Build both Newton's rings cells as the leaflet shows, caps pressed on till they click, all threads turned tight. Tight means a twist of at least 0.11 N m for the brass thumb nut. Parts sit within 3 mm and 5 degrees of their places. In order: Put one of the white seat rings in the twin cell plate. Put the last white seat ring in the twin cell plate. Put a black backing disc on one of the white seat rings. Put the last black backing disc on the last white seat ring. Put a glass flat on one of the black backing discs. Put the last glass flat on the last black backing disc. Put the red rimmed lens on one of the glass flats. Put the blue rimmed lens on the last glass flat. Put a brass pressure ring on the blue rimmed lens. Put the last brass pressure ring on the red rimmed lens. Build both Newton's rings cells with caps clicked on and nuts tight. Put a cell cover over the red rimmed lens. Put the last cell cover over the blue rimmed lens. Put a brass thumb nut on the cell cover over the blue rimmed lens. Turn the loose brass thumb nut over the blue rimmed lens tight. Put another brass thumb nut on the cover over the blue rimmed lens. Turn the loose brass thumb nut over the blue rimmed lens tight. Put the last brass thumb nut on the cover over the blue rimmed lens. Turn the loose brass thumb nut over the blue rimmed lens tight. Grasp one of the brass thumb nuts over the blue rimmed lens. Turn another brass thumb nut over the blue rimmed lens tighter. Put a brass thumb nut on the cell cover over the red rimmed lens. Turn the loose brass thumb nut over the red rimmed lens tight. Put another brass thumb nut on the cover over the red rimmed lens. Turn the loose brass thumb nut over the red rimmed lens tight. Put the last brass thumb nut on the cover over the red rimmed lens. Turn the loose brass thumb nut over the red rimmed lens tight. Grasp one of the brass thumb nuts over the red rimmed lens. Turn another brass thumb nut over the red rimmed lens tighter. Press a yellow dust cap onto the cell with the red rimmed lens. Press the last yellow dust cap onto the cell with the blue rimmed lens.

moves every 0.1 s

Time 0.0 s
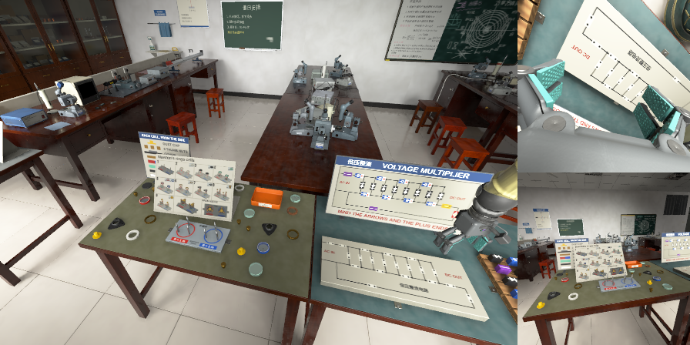C535 R671662376500600501400500491112e631505320 E494536

R499499500
R496497496
R491494490
R483489480
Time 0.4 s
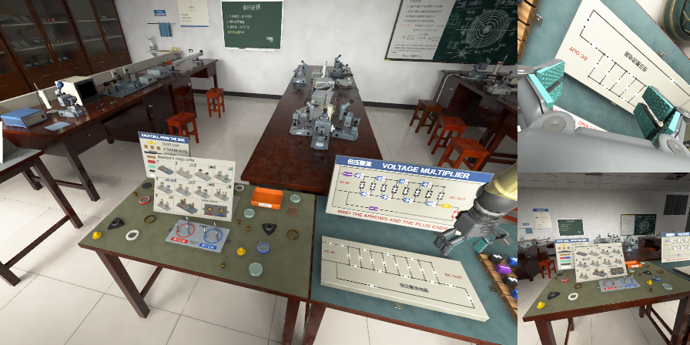C536 R669661374500600501400500491112e630503318 E494536

R475483470
R469479464
R467478462
R467479462499500500500
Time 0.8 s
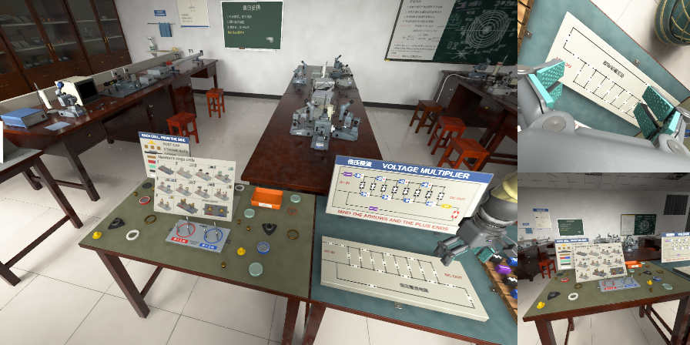C535 R656652357500600501400501491112e624490311 E494536

R469480463
R474484469
R481488478
R490494488
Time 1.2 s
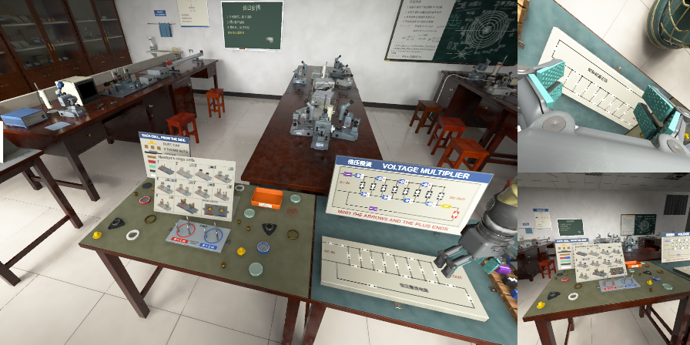C535 R646645346501600501400501491112e617479304 E494536

R497498496
R500500500
hold
hold
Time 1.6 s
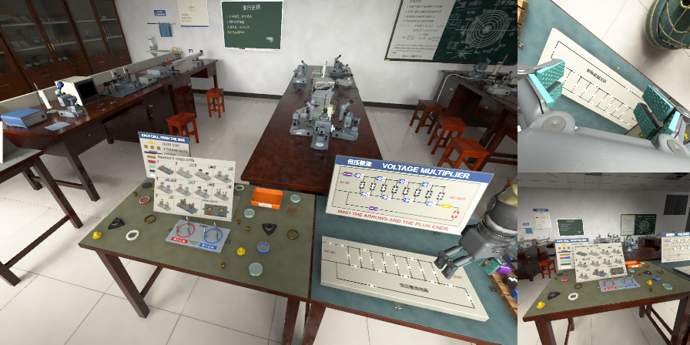C535 R645645345500600500400500491112e616478303 E494536

hold
hold
R498499500
hold
hold
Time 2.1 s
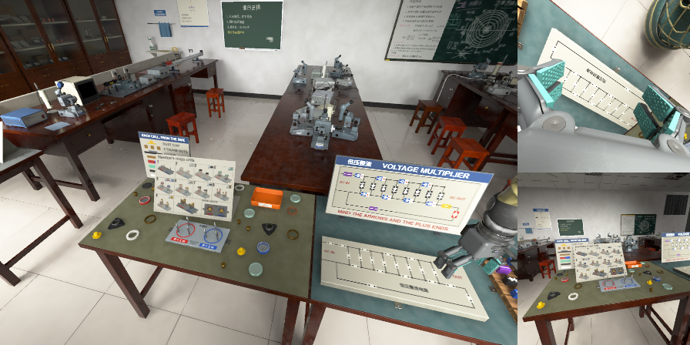C535 R645645345500600500400500491112e616478303 E494536

hold
B500500502
B500500509
B500500518
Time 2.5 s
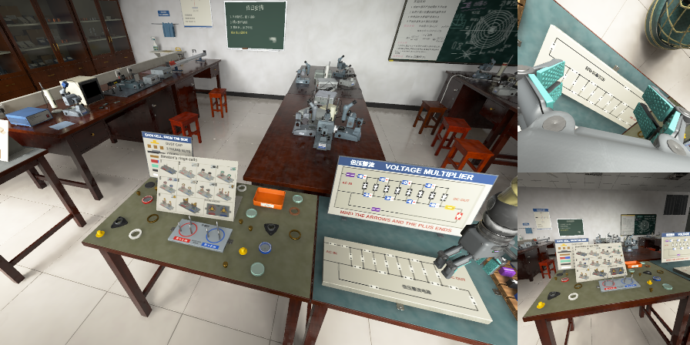C535 R645645345500600500400500491112e616478303 E494536

B500500526
R498499501 B500500535
B500500543
B500500550
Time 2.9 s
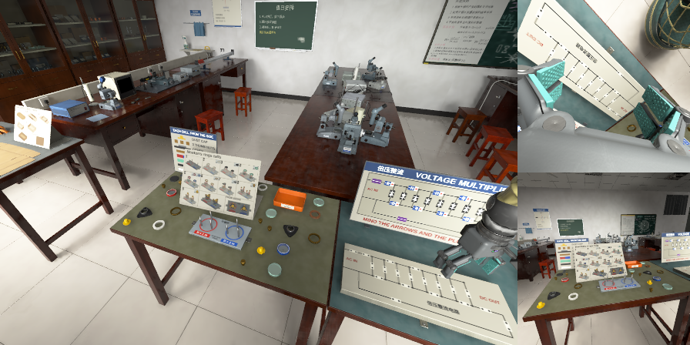C535 R645645345500600500400500491112e617478301 E494536

R499500501 B500500557
R498500501 B500500563
B500500568
B500500572
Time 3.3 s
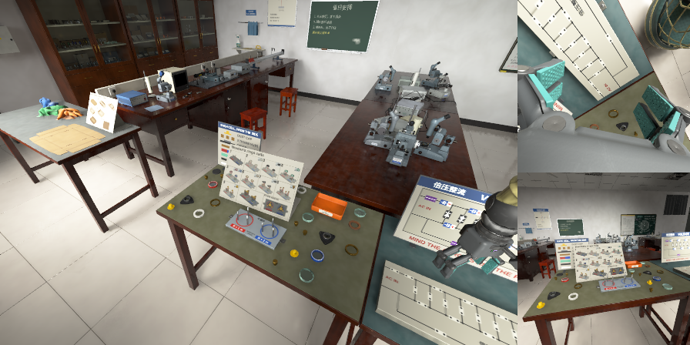C535 R644645345500600500400500491112e618478300 E494536

R499499500 B500500577
B500500579
B500500580
B500500581
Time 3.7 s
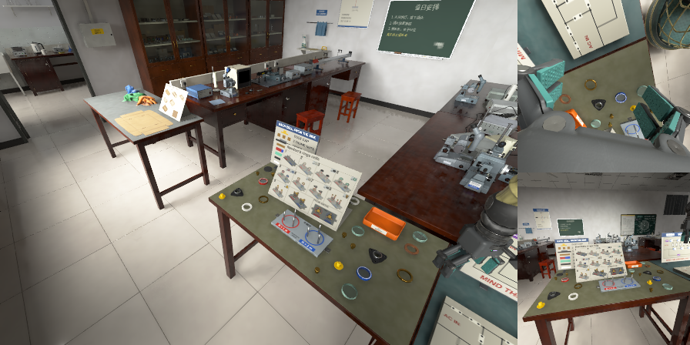C535 R644645346500600500400500491112e618478300 E494536

B500500580
B500500579
B500500576
B500500573
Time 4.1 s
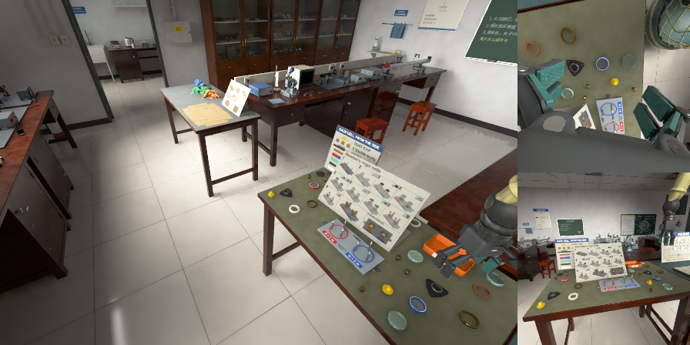C536 R645645346500600500400500491112e618478301 E494536

B500500568
B500500564
B500500557
B500500550
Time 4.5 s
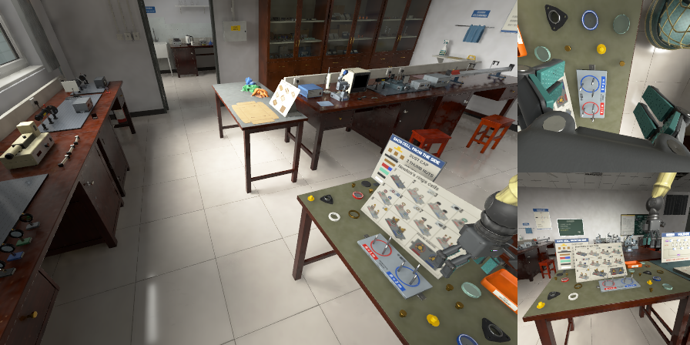C535 R645645346500600500400500491112e617478301 E494536

R500499499 B500500543
R500499498 B500500535
B500500528
B500500519
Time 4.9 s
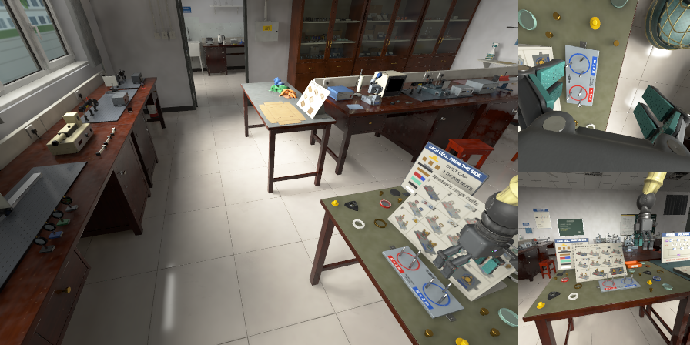C535 R645645345500600500400500491112e616478303 E494536

R501500499 B500500510
B502500501
B508500494
B517500488
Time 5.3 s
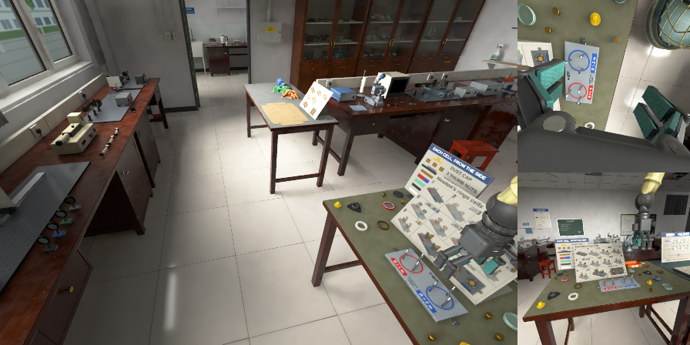C535 R645645346500600500400500491112e615478304 E494536

B526500481
B534499475
R500500500 B542499470
B548499467
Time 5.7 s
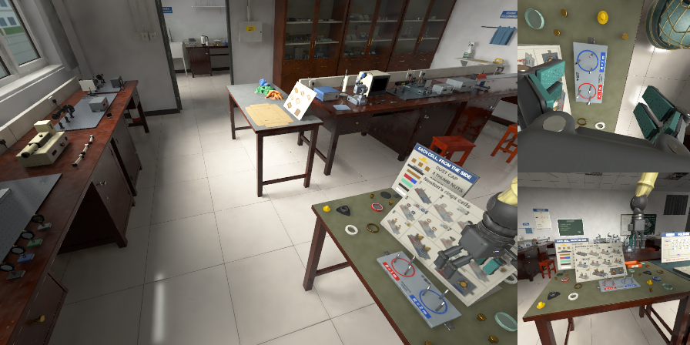C535 R645645345500600500400500491112e615478302 E494536

R500500500 B554498462
B560498458
B563498458
B565497455
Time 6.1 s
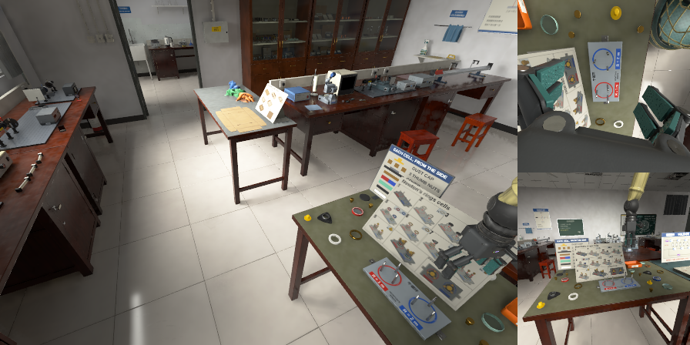C535 R645645345500600500400500491112e615478301 E494536

B567497453
B567497455
R500500500 B566497456
B564497457
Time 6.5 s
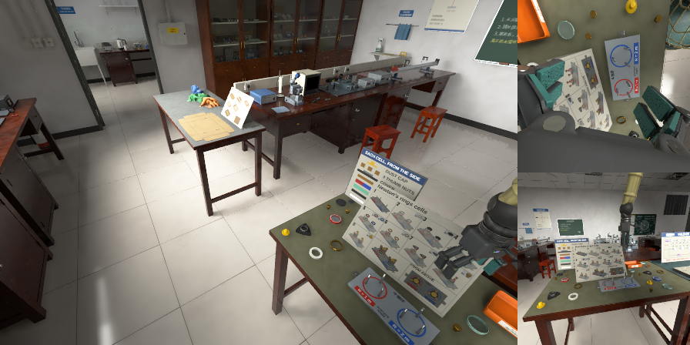C535 R645645345500600500400500491112e615478301 E494536

B560498460
B553498465
B548498467
B542499472
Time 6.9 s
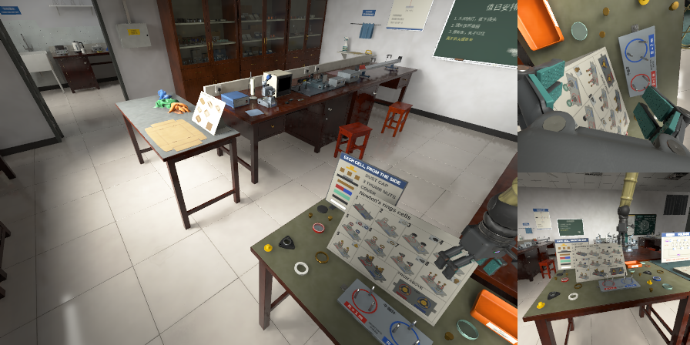C535 R645645345500600500400500491112e615478302 E494536

B534499478
R499499500 B526499482
R498499499 B516499489
B507500495
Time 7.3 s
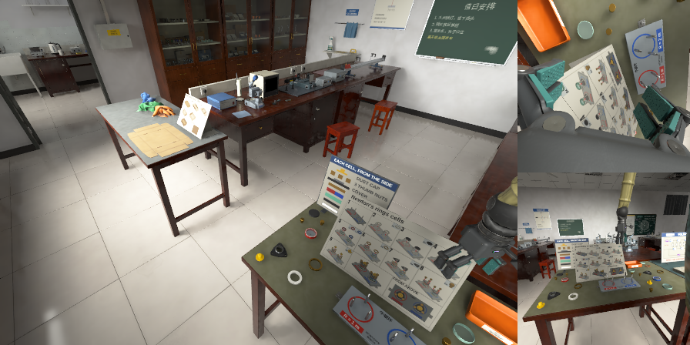C536 R645646345500600500400500491112e615478302 E494536

R499498498
hold
hold
hold
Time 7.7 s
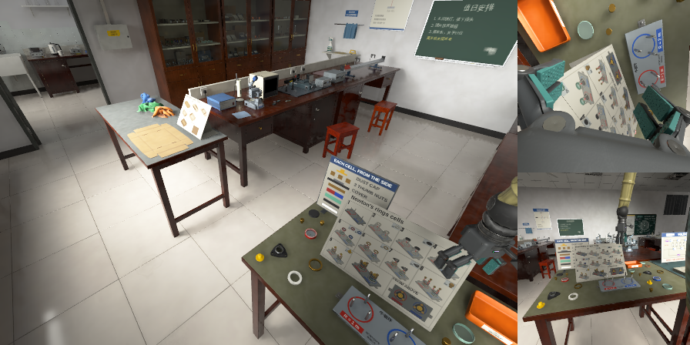C535 R645645345500600500400500491112e616478303 E494536

B500500500 E495503
E474515
E442532
E413548
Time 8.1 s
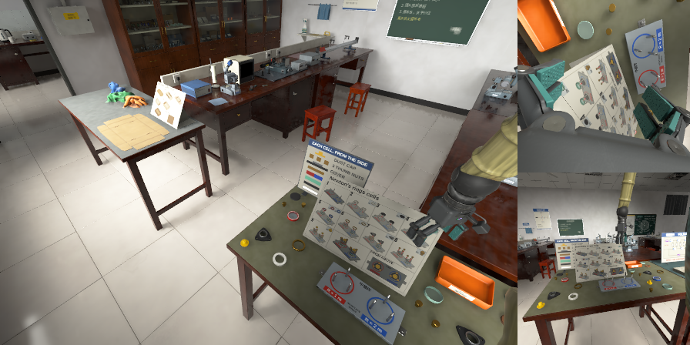C540 R627643366500600500403500477112e604477320 E486540

E398557
E404554
E429540
hold
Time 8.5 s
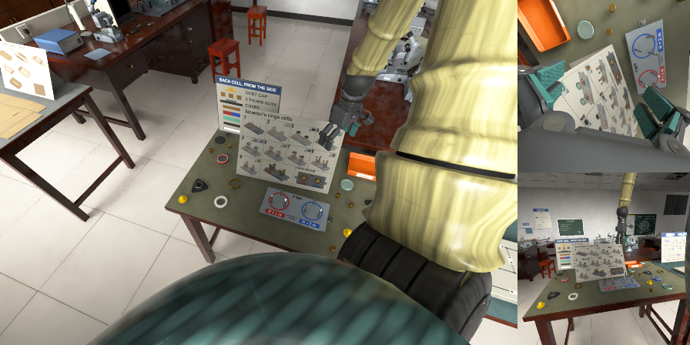C552 R567640406500600500419500442112e563473355 E464553

hold
hold
hold
hold
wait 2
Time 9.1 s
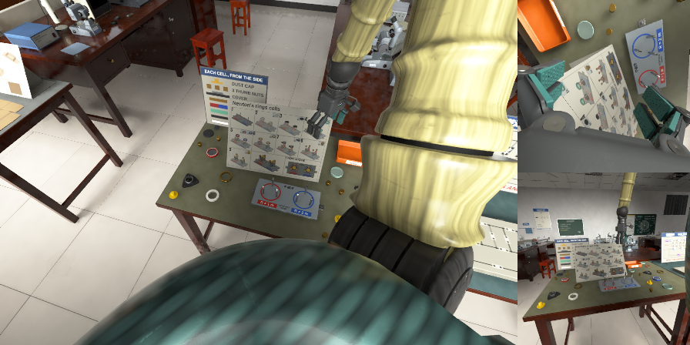C554 R561639409500600500421500439112e559472358 E462554

R500492503500501500460
R500485509500503500460
R500481522500508500460
R501481536500512500466
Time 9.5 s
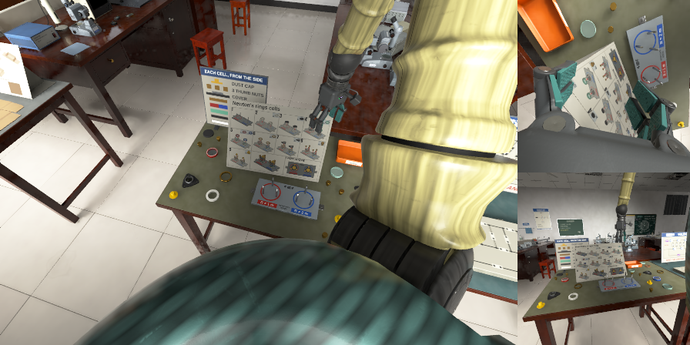C554 R561634414500600500417500444075e558471356 E462554

R502482547500514500500
R504486550500515500500
R507491551500516500500
R509498550500516500500
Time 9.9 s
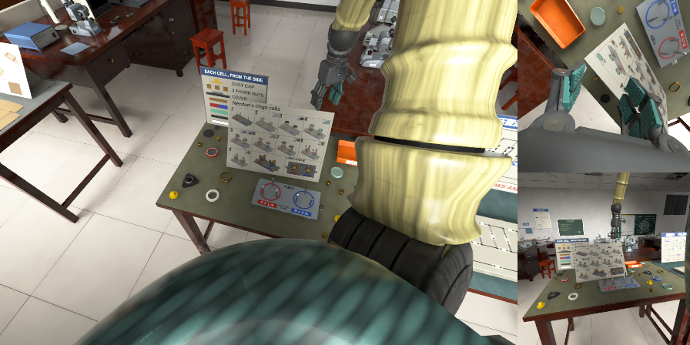C554 R564628435500600500407500465067e554475362 E462554

R511511546501517499500
R513524541501518499500
R513535533501518500500
R514543526501517500500
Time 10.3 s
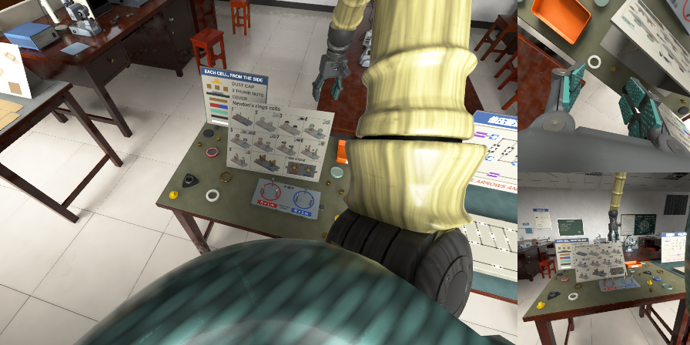C554 R569637454500600499400500491067e551490375 E462554

R514547519501516500500
R513548516501516500500
R511549514501515500500
R511550512501514500500
